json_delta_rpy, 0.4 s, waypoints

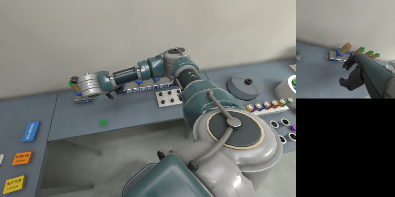R 518 -145 153, -1 -1 -100, 52 -85 0, 33, tips 15 23 124, 23 71 125, 6 70 125, -10 40 66, -21 40 59. Base. Head -38 58. Camera 108 -47 708, 42 -33 -85, -62 -78 0

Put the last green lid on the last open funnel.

{"arm": {"position": {"x": -32.4, "y": 130.3, "z": -99.1}, "rotation": {"roll": 1.0, "pitch": -1.0, "yaw": 11.5}, "thumb": {"thumb_x": 0.2, "thumb_y": 0.1, "thumb_z": 0.0}, "index": {"index_x": 0.0, "index_y": -0.5, "index_z": 0.0}, "middle": {"middle_x": 0.0, "middle_y": 0.1, "middle_z": 0.0}, "ring": {"ring_x": 0.0, "ring_y": 0.0, "ring_z": 0.2}, "little": {"little_x": -0.1, "little_y": -1.0, "little_z": 0.8}}, "base": {"forward": 0.1, "left": 0.0, "turn_left": 0.0}}
